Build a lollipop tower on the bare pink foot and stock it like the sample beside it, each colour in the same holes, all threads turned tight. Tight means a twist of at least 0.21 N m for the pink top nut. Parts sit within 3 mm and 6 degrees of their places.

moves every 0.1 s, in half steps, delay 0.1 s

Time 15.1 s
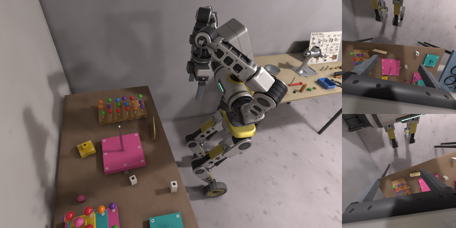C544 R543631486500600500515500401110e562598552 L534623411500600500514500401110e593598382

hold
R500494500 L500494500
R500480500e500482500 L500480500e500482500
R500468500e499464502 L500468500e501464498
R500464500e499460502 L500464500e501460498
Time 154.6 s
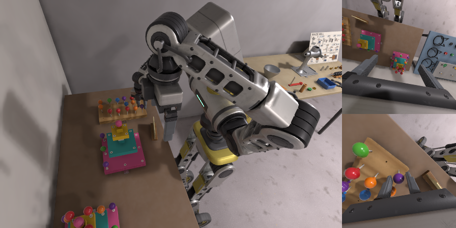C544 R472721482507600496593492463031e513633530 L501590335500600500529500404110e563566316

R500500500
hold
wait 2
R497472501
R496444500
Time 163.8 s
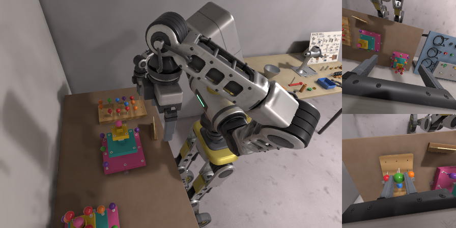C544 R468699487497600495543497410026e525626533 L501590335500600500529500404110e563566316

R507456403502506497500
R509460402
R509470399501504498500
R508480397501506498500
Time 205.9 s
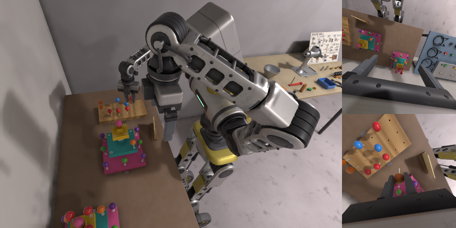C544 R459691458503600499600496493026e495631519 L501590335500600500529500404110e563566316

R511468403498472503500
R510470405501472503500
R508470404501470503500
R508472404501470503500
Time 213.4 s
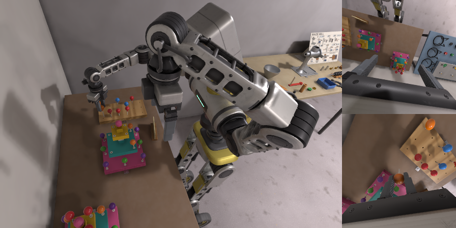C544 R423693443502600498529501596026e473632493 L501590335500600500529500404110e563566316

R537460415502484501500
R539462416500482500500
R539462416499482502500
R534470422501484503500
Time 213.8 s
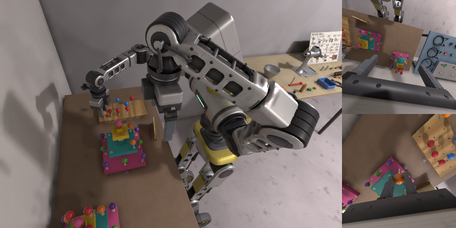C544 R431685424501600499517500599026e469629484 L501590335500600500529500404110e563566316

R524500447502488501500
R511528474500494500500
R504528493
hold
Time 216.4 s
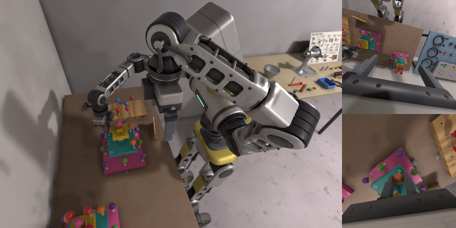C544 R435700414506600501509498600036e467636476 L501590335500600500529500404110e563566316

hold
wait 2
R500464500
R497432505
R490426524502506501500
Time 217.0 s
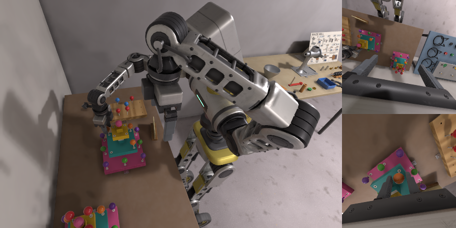C544 R435695414506600501509499600036e467633476 L501590335500600500529500404110e563566316

R479442548502510501500
R469478572502512501500
R463514590503512499500e515500547
R460532598504512500500e516502546
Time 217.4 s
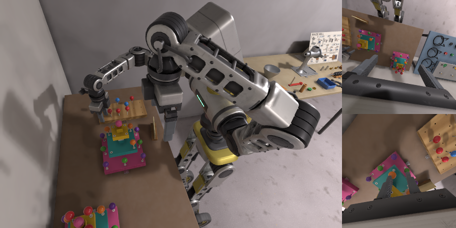C544 R430686426505600502517497599036e470631485 L501590335500600500529500404110e563566316

R458536597503512502500
R459538595503512502500
R459538595502512501500
R459538595502510501500
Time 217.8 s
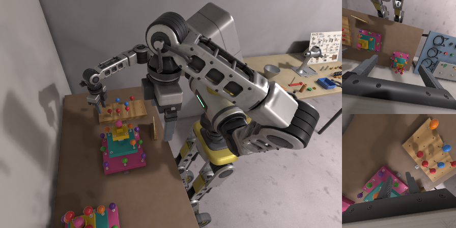C544 R421694448505600504526495597036e473633493 L501590335500600500529500404110e563566316

R459536595503510502500
R459536595503512502500
R459538595503512502500e500508500
R459538595503510502500
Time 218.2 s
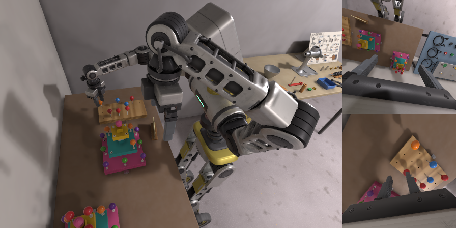C544 R411704471504600505535494593036e474636495 L501590335500600500529500404110e563566316

R461538589503510502500
R477550563502508501500
R488560535502504501500
R495560516
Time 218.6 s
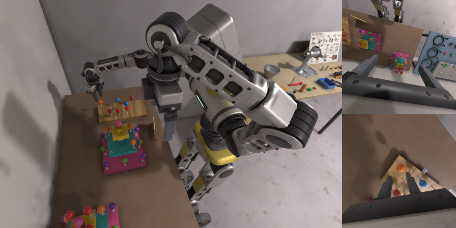C544 R405712485504600506540493591036e472642490 L501590335500600500529500404110e563567316

R500552504
R502530501
R500510500
hold
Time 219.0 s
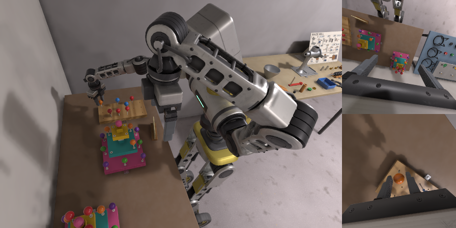C544 R405721487504600507540492591036e472646487 L501590335500600500529500404110e563567316

hold
R500500500500500500487
hold
hold
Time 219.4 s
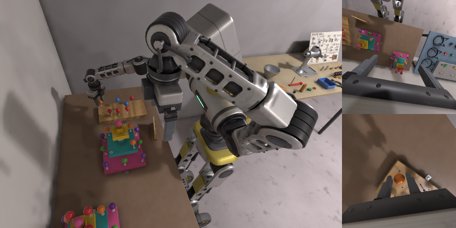C544 R405721486504600507540492591026e472646486 L501590335500600500529500404110e563567316

hold
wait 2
R499470497
R498440492
R500430469500492500500
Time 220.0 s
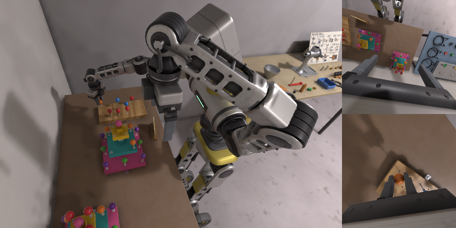C544 R405717486504600507540493591026e472643489 L501590335500600500529500404110e563567316

R505440444498484499500
R508454420498478499500e497472498
R510468405498472499500e492478486
R513474397497470498500e490486478
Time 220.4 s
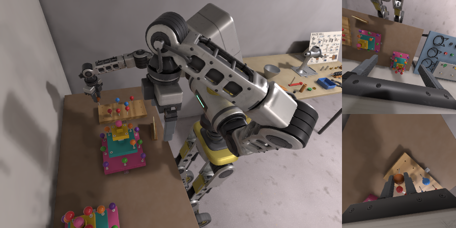C544 R406705472503600506528493596026e472637489 L501590335500600500529500404110e563566316

R512474399496472500500e488490474
R510474398496472500500e484488462
R512474399498470499500
R516474399498470499500
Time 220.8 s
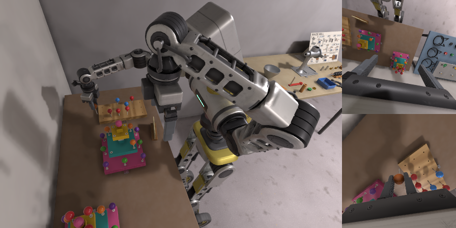C544 R408699450502600504506495600026e469635482 L501590335500600500529500404110e563565316

R521472402496470500500
R531472406496470500500
R541472408497470501500
R549472410497470501500e493482474
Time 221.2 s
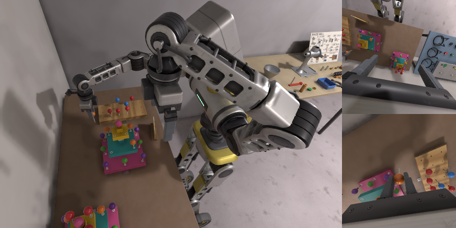C544 R414693429502600503483497598026e467633474 L501590335500600500529500404110e563565316

R555472416498470499500
R560474419498470499500
R561474418496472500500
R562474421497472501500
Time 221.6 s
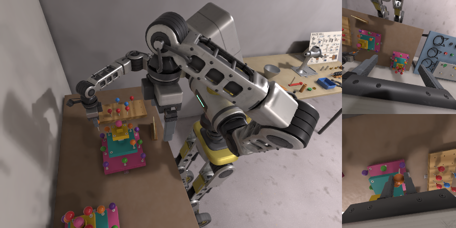C544 R426687410501600502461499592026e466630468 L501590335500600500529500404110e563566316

R562472421498470499500
R562474421498470499500e498484451
R558482426497474501500e500484455
R539508449497482501500
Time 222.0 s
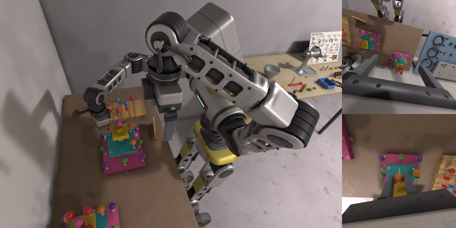C544 R441681391500600500440500580026e465627459 L501590335500600500529500404110e563566316

R519532477498490499500
R505528492
hold
R500500500
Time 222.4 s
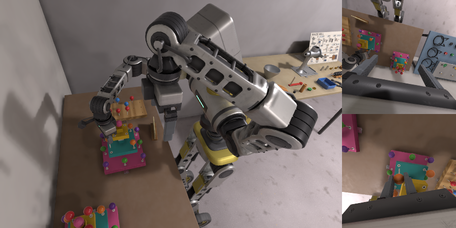C544 R444686388500600500436501577026e465630457 L501590335500600500529500404110e563567316

hold
hold
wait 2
R500522500
R501544498
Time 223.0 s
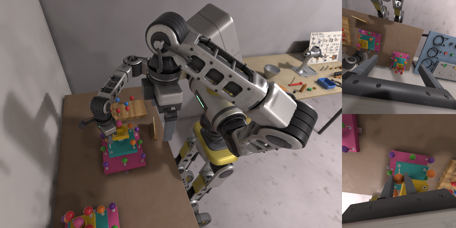C544 R444686388500600499436501577026e465631457 L501590335500600500529500404110e563567316

R501546498
R500534500
R500528500
R500524500501500498500
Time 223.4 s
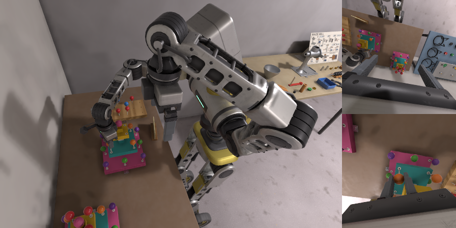C544 R444695388500600500437501577026e466635456 L501590335500600500529500404110e563567316

R498518499501500494500
R496512500501500491500
R497510501501500491500
R497510501501500491500
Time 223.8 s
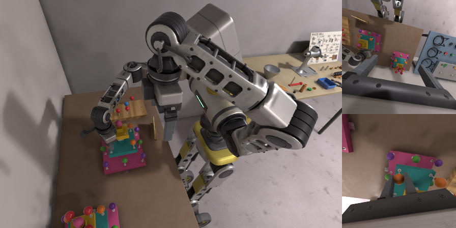C544 R443699387505600500437503577026e466637454 L501590335500600500529500404110e563567316

hold
hold
hold
R500502500500500500510
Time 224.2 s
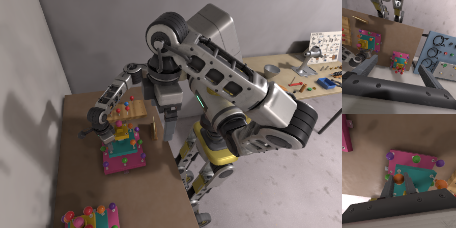C544 R443700388508600501437505577026e466638453 L501590335500600500529500404110e563567316

hold
R500502500
hold
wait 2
R499464502
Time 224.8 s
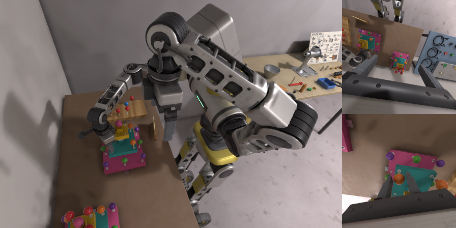C544 R443700388508600501437505577036e466638453 L501590335500600500529500404110e563567316

R493430507502502501500
R472428534502506501500e496460521
R450446561502512501500e497468538
R439462582502516501500e497476550
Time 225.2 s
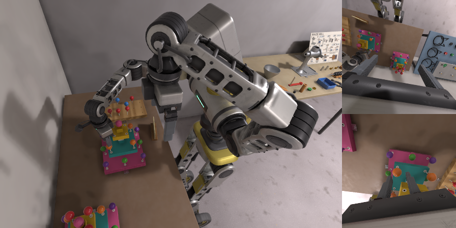C544 R439687392508600501439504579036e465631458 L501590335500600500529500404110e563566316

R442474593504516500500e502482553
R450480599503516502500
R463488604503516502500
R474492609503516502500
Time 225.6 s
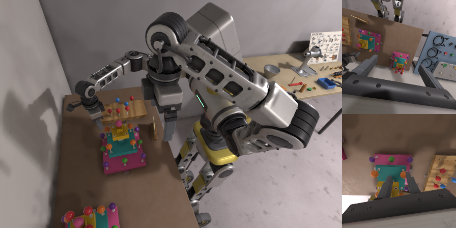C544 R427682413507600502450501586036e466628472 L501590335500600500529500404110e563566316

R485498611503514502500
R492508611503514502500e526496582
R499518610503516502500
R510532605503518502500
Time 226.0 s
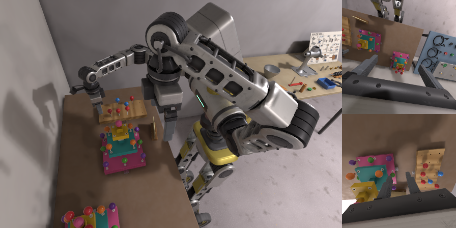C544 R424683437505600504460499592036e472628490 L501590335500600500529500404110e563566316

R519550597503518502500
R528566584503516502500
R534576573503516502500
R539580567503516502500
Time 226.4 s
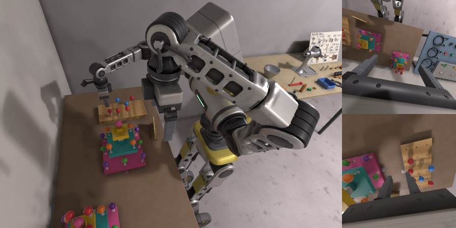C544 R430697459504600506474495596036e480633505 L501590335500600500529500404110e563566316

R537580561503514502500
R527578543502510501500
R515572526e509514508
R506564513500502500500
